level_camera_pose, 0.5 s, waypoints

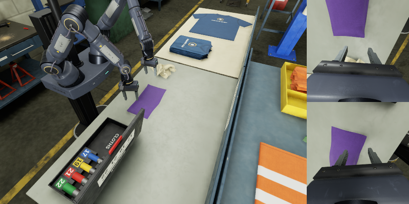R -144 762 755, 7 99 -9, -99 8 11, 63. L -23 747 994, 11 99 -2, -89 10 45, 63. Base. Camera 855, -1 73 69, 100 1 0
R464690439507599491401508511063 L494687499511599498411510545063 B500500500

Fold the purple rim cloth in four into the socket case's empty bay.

R471690444507600495404505474076 L501683502507600494411509545077
